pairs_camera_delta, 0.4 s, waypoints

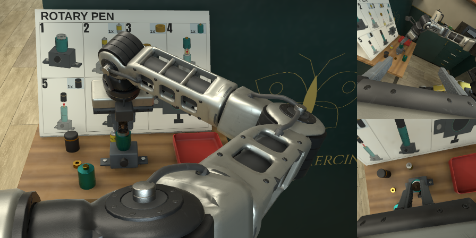R -116 9 788, -12 54 84, 98 -5 17, 19. L -436 -67 556, 91 23 35, 25 35 -90, 110. Camera 533, 5 -85 -53

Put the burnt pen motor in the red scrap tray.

R: position x=+18 y=-23 z=-11 rotation rx=-0.1 ry=+1.8 rz=+1.2 grip=-19
